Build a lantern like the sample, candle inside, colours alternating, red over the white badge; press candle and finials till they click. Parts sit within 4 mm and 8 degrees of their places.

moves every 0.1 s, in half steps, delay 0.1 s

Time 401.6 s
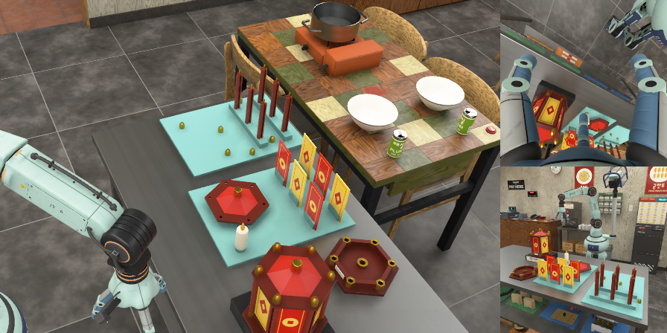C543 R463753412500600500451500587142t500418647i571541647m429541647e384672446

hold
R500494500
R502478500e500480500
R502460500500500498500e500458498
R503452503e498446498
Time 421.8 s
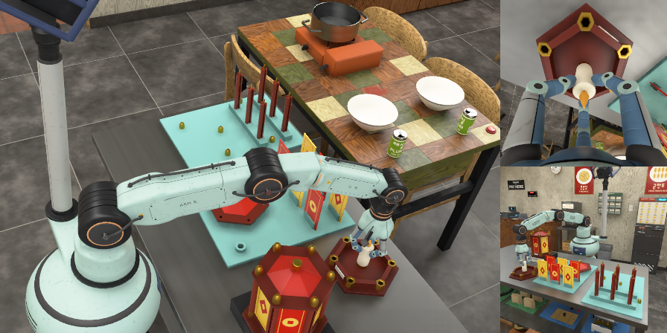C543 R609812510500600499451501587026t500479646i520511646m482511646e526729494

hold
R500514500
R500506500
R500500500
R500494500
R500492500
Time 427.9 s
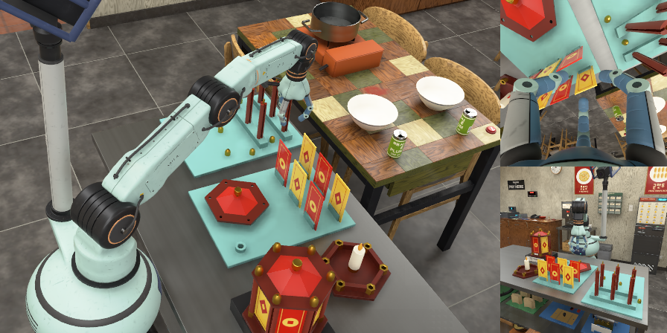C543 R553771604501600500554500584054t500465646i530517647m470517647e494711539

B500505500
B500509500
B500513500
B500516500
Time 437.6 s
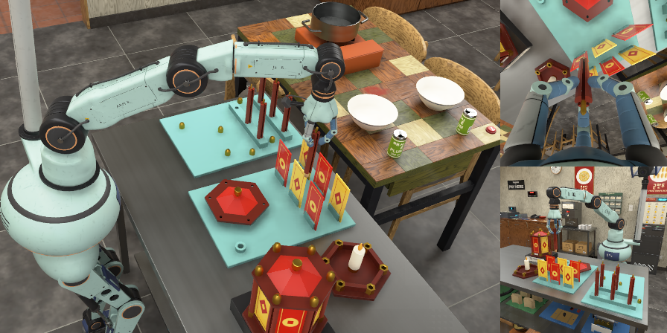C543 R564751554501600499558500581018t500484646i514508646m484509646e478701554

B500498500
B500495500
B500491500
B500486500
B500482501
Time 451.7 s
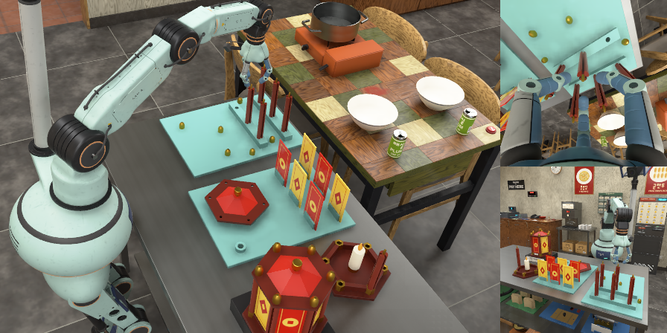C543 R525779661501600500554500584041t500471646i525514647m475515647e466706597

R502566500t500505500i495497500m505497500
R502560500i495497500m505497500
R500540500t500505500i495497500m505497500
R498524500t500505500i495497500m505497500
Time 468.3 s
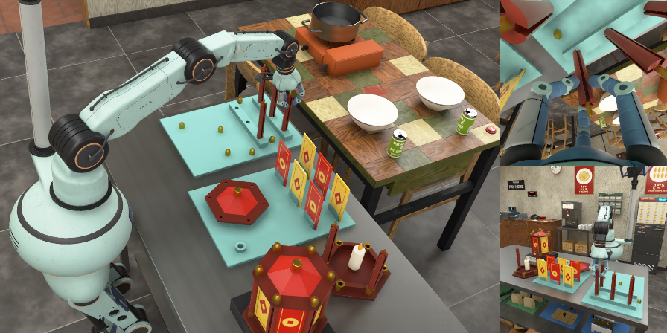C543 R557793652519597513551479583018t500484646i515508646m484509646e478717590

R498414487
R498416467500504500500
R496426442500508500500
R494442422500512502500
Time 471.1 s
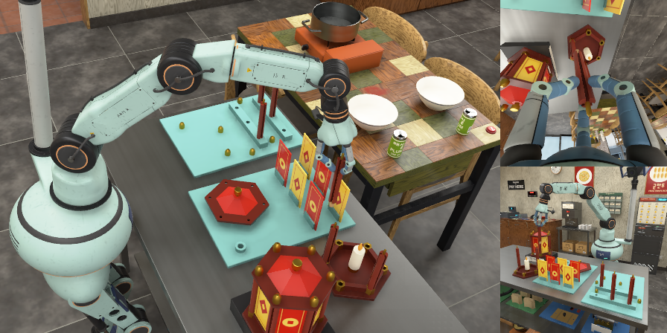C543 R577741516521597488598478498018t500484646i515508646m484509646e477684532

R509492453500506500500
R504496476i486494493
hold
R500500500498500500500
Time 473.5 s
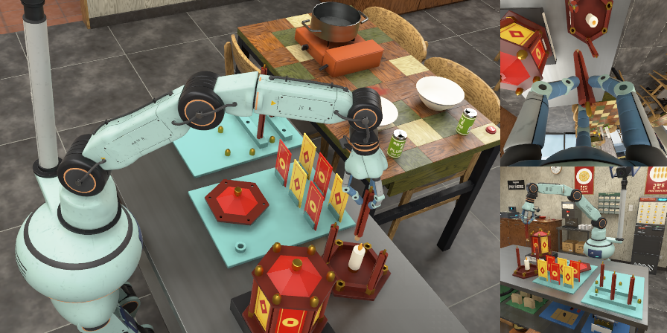C543 R589740490521597487597478496018t500484646i515508646m484509646e490688509

R500514500m514494493
R500534500
R500556500
R500572500
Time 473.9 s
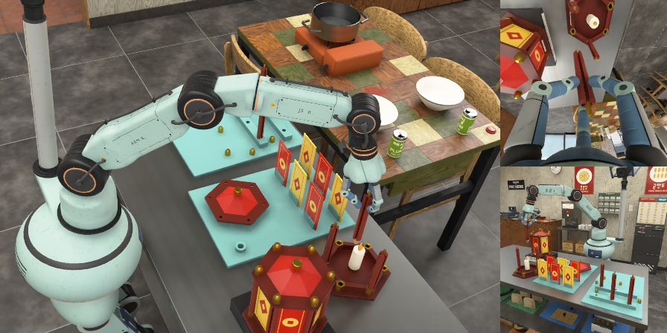C543 R589745490521597487597478496018t500484646i515508646m484509646e489688509

R498586498
R498592498
R500594500
R500592500
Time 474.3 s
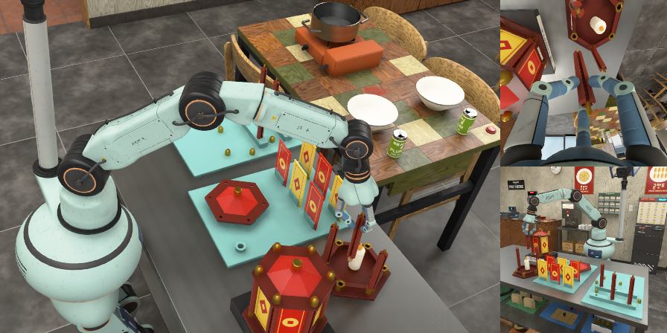C543 R589764489521597487597478496018t500484646i515508646m484509646e490688509

R500588500
R500578500
R498562500
R500540500
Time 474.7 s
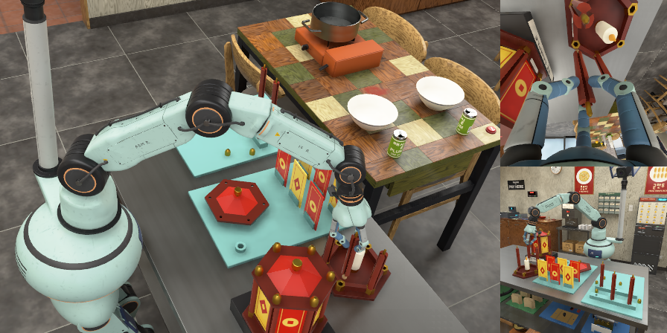C543 R589783489521597487597478496018t500484646i515508646m484509646e494693509

R500520500
R500506500
hold
hold
R497504505500502500500
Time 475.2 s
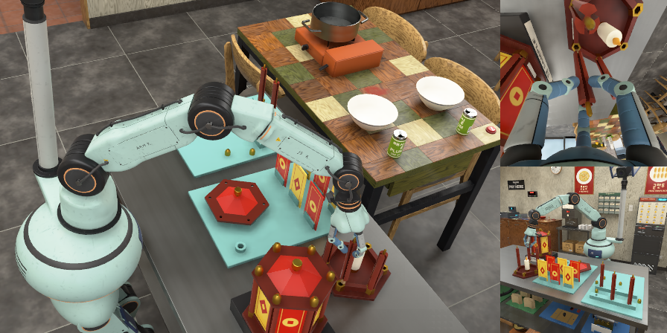C543 R589787489521597487597478496018t500484646i515508646m484509646e495695509

R494510509500506500500
R494512507
R498510502
R500512498
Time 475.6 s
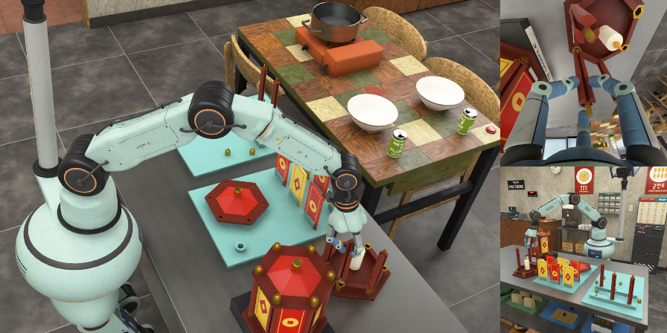C543 R588789491521597487597478493018t500484646i515508646m484509646e495694510

R501514496
R503516497502500500500
R503518495503500503500
R503520495505500503500
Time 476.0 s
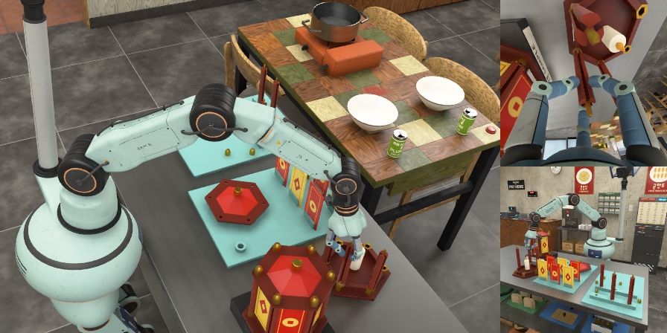C543 R589792490521597488597478493018t500484646i515508646m484509646e496696509

R503518497
R500510498
hold
hold
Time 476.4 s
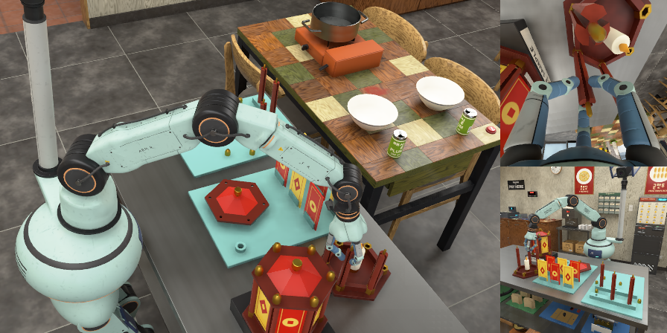C543 R589795489520598490598480493018t500484646i515508646m484509646e498699508

hold
R500500500t500505498i493497497m507496497
R500498500t500500501i499500500m501500500
Rt500498500i502501500m498501500
Rt500496500i503502500m497502500
Rt500496499i503502499m497502499
hold
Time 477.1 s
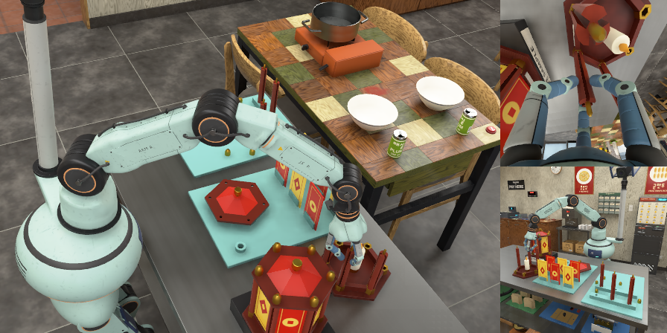C543 R589795489520598490598480493023t500482646i517510647m482511646e497698508

Rt500497500i502501500m499500500
R500496500t500493501i506503501m496502501
R500480500t500490501i508505501m493504501
R500458500t500492500
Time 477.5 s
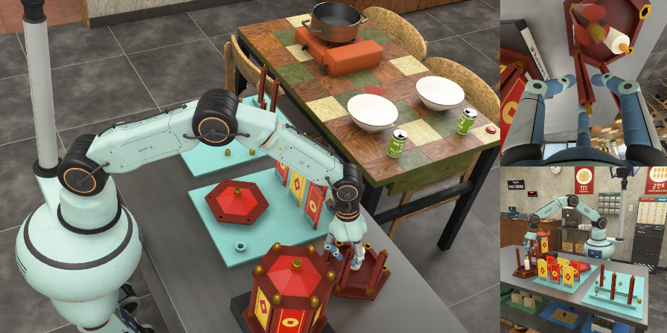C543 R589794489520598490598480493031t500477646i520511646m479512646e497698508

R500428500
R500406502
R497402505
R495404515502498502500
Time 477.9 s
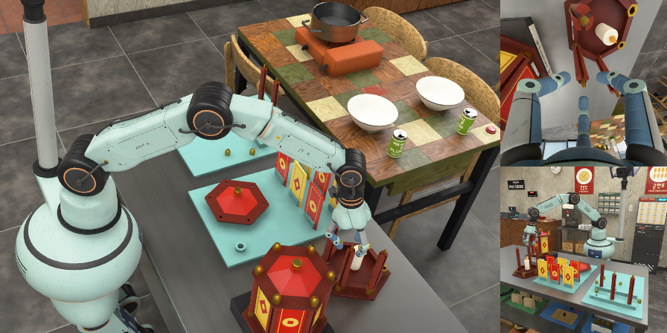C543 R589780489520597490598479493046t500469646i527516647m473516647e494693508

R487430540502494502500
R478460565502492502500
R469482587501488504500
R466498599501484504500
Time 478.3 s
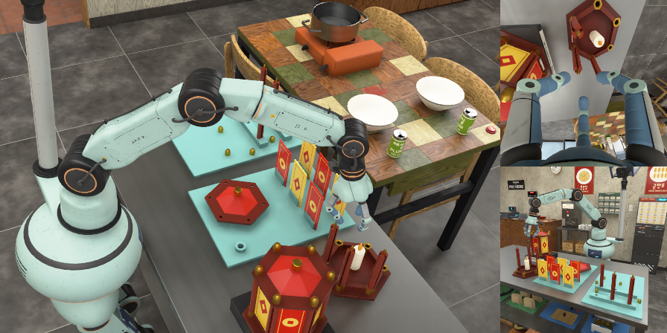C543 R586764498519598491598480496046t500469646i527516647m473516647e489686512

R466506601501482504500
R466508603503480505500
R463510605503478507500
R464510603501476506500
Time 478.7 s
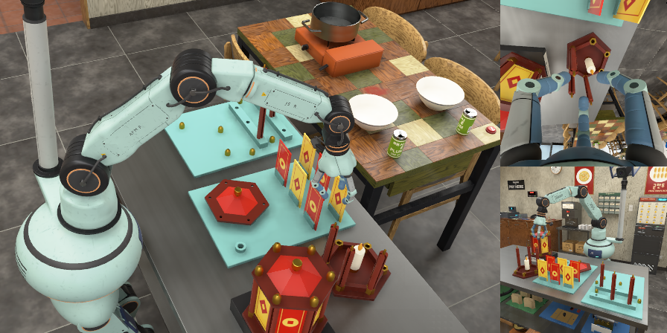C543 R578765520517598494598483509046t500469646i527516647m473516647e483681521

R466508603501476504500
R466508603501476504500
R463510605501474504500
R463510605501472504500
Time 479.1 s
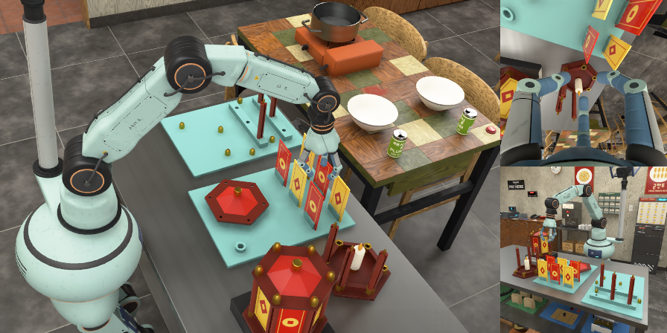C543 R570767543515599497595487527046t500469646i527516647m473516647e479678530

R466506601501474504500
R466508601501474506500
R465510605501472506500
R466508603501472504500
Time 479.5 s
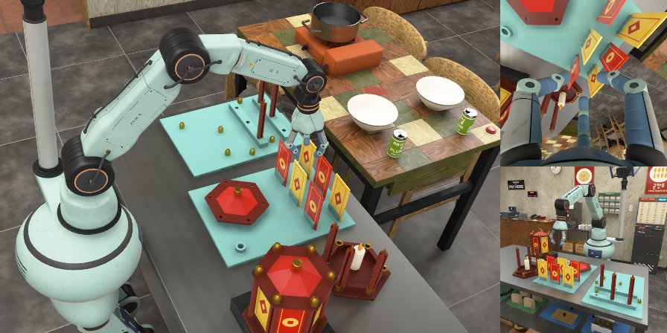C543 R562769566511599500588490546046t500469646i527516647m473516647e477679538

R463508605501472504500
R463508605501474504500
R466508603499476504500
R466510603499476504500
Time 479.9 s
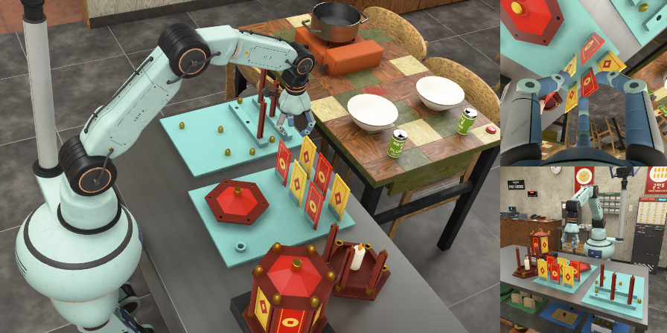C543 R554770590508600501577493564046t500469646i527516647m473516647e476682548

R466510601499478506500
R466508603499478506500
R465508605499478504500
R465510605499482504500
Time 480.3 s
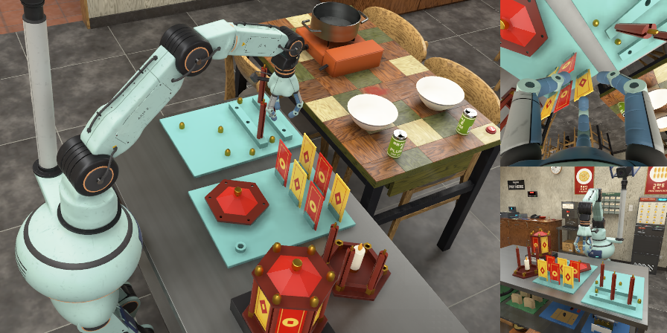C543 R546772612504600501565497576046t500469646i527516647m473516647e476689560

R466512601499484504500
R468516593500486502500
R477522569500490502500
R487524542
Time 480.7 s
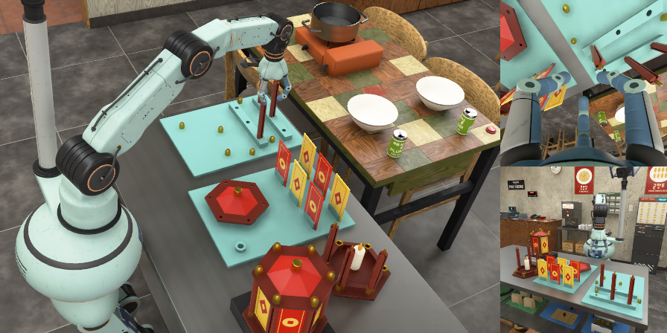C543 R538775635502600499555500584046t500469646i527516647m473516647e476701573

R494516519
hold
hold
hold
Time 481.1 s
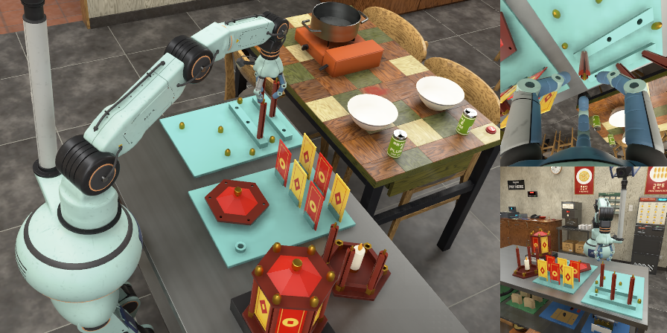C543 R536778640501600499553500585046t500469646i527516647m473516647e476707577

R502522502t500504500i495497500m505497500
R501544504
R499560504t500504500i495497500
R500562502t500504501i495497500m505497500
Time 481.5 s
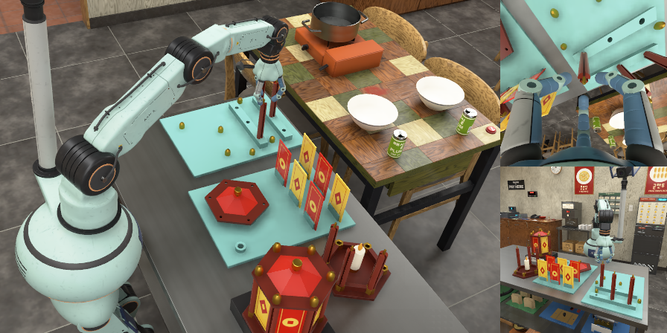C543 R536783641501600499553500585040t500472646i524514647m476514647e477708577

R500552500t500504501i495497500m505497500
R500536498t500505500i495497500m505497500
R500516500t500506500i495497500m505497500
Rt500506500i495497500m505497500
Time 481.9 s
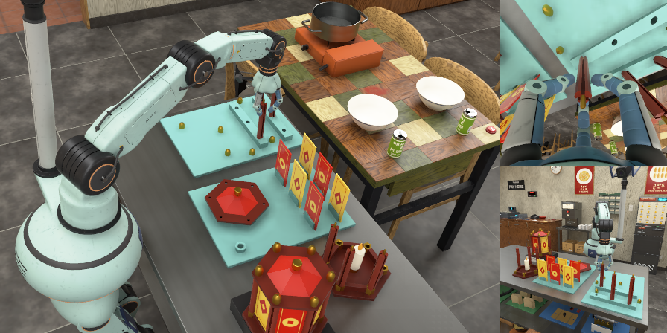C543 R536794641501600499553500585028t500477647i518511647m481511647e478712578

R500500500t500506500i495497500m505497500
Rt500501499i499499499m505497499
Rt500504498i495497497m503498498
Rt500508496i490494494m508495495
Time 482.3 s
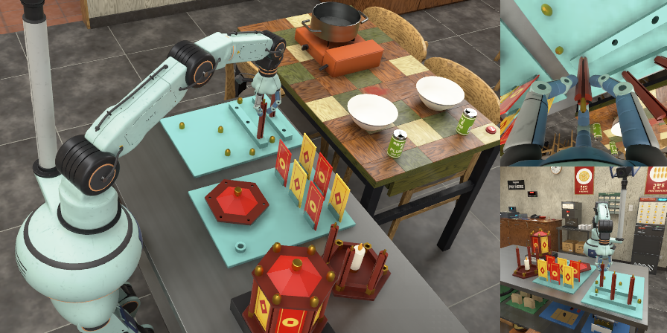C543 R536795641501600500553500585020t500480647i516510648m486508647e478712579

Rt500510496i488493494m510494495
hold
R500496500
R500480500i490492495
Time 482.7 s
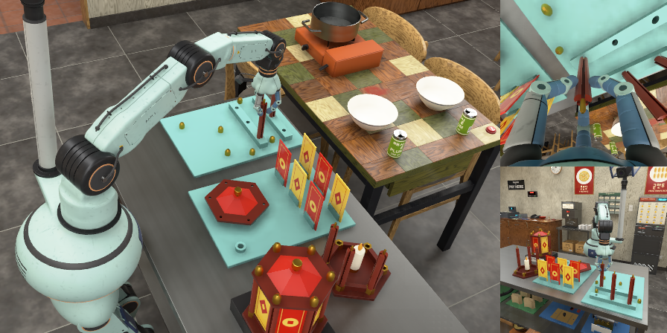C543 R536795641501600500553500585018t500482647i514509647m486508647e478712579

R500460500
R500434498500498500500
R500418490
R497428469500496500500
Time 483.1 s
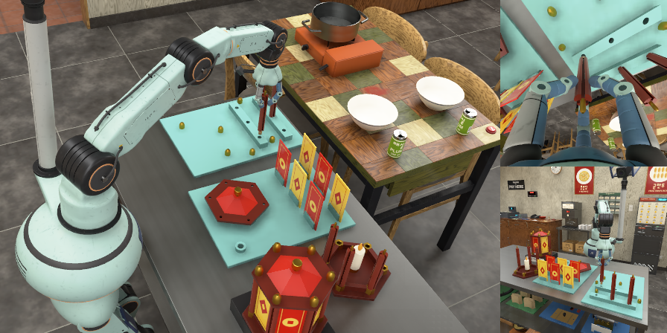C543 R536784640501600500552500585018t500481647i515509647m486508647e477709578

R495446446500494500500
R494468421500490500500
R494484403500486500500
R494492392498482502500
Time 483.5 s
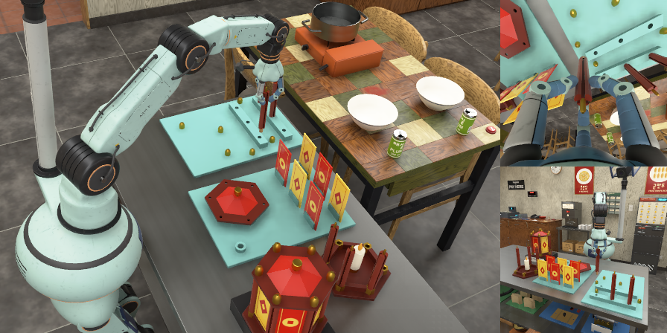C543 R535774624502600500545499589018t500481647i515509647m486508647e472690565

R494494394498482502500t500511495i488491493m512494493
R494496394500480500500t500512495i487490493m513493493
R496496393500478500500i486490492m513493492
R500496394498476502500
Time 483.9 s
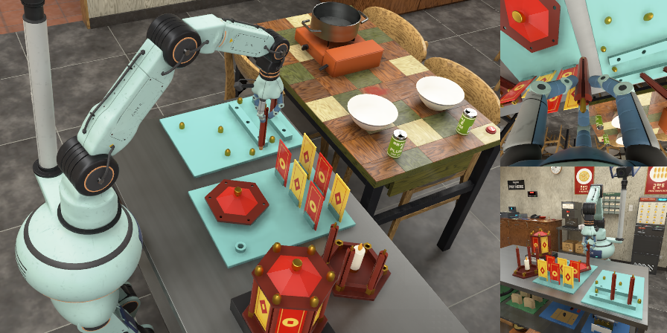C543 R534773603501600501533499594018t500482647i515509647m487508646e469680554

R504496395498476502500
R509496393498476500500i486490492
R513496394498476500500
R518496397498474500500
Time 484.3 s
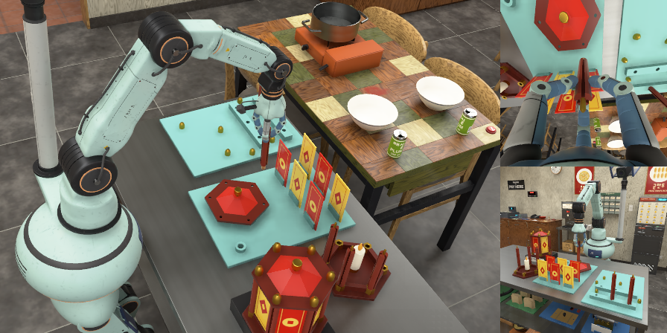C543 R535772579501600501515499599018t500482647i515509647m487508646e466672543

R526496399498474500500
R538496402498474500500
R547496406498474500500
R558496410498474500500
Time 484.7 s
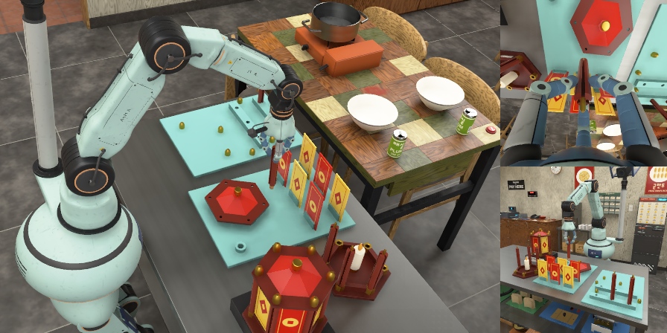C543 R542771557501600501495499600018t500482647i515509647m487508646e466670534

R567496416498476500500
R575496426498476500500
R582498434500476500500i486489492m512492494
R590500444500478500500
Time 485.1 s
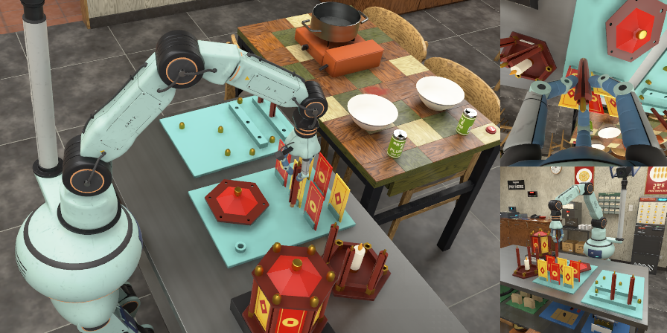C543 R558770540500600501476499597018t500482647i515509647m487508646e475675528

R592504452498480498500
R595518459498482498500
R593534467498486498500
R585552475500488498500
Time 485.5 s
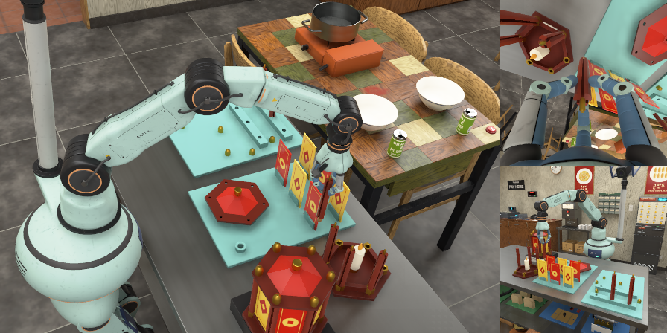C543 R580774528500600501461500592018t500481647i515508647m487508646e495694523

R573560483500490498500
R551554491
R529542496498498498500
R513522499t500511495i488491493m510494494
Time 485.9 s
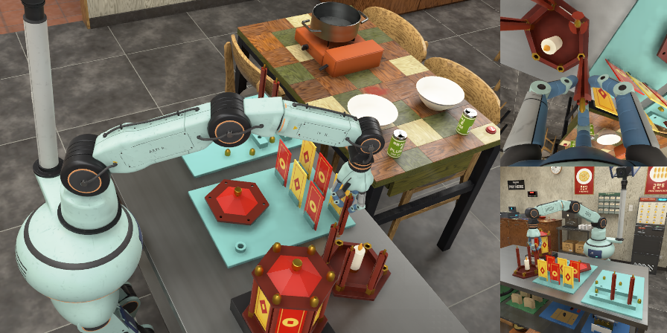C543 R592785526500600501456499590018t500481647i515508647m487508646e504710521

Rt500509496i490492495m508495496
hold
Rt500510496
hold
